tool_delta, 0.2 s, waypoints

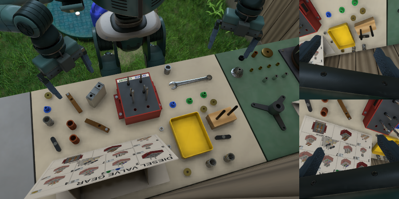R -192 559 320, 19 97 -17, 65 1 76, 110. L 290 555 455, -8 97 -25, 96 0 -28, 110. Base. Camera 881, 5 90 43, 100 -5 0

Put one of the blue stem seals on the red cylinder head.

R505500519 L505500519 B500500500
